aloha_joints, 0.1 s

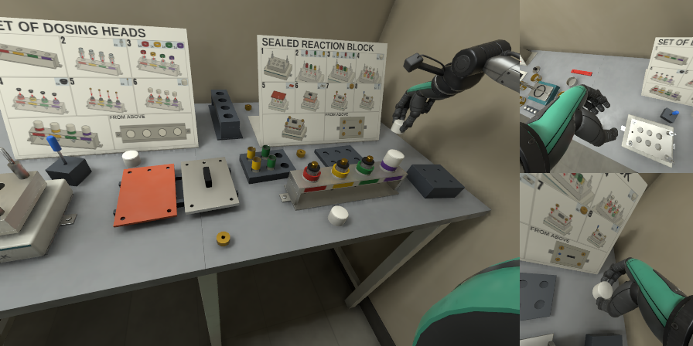R joints 35 96 -17 80 77 -62 28, 501 -660 118, 0 -1 -100, 80 -59 0, 29, tips 15 25 124, 24 69 125, 6 69 125, -10 43 56, -22 42 51. L joints 130 50 -79 59 84 -98 45, 615 380 337, -5 -36 -93, -84 -48 23, 44, tips 15 -17 124, 21 -76 125, 4 -76 125, -12 -76 122, -28 -78 110. Torso joints 163. Base. Head -26 30. Camera 182 -40 390, 64 -38 -67, -43 -90 10
[2.261, 0.880, -1.377, 1.028, 1.462, -1.709, 0.786, 0.46, 0.015, -0.017, 0.124, 0.021, -0.076, 0.125, 0.004, -0.076, 0.125, -0.012, -0.076, 0.122, -0.028, -0.078, 0.110, 0.602, 1.669, -0.296, 1.393, 1.351, -1.080, 0.490, 0.31, 0.015, 0.025, 0.124, 0.024, 0.069, 0.125, 0.006, 0.069, 0.125, -0.010, 0.043, 0.056, -0.022, 0.042, 0.051, 0.163, 0.000, 0.000, 0.000, -0.452, 0.525]

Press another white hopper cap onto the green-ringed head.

[2.261, 0.879, -1.377, 1.028, 1.461, -1.709, 0.788, 0.45, 0.015, -0.017, 0.125, 0.021, -0.076, 0.125, 0.004, -0.076, 0.125, -0.012, -0.076, 0.122, -0.028, -0.079, 0.110, 0.715, 1.839, -0.512, 1.523, 1.593, -0.953, 0.364, 0.15, 0.016, 0.038, 0.120, 0.023, 0.063, 0.123, 0.006, 0.062, 0.122, -0.010, 0.043, 0.056, -0.021, 0.042, 0.051, 0.163, 0.000, 0.000, 0.000, -0.452, 0.525]
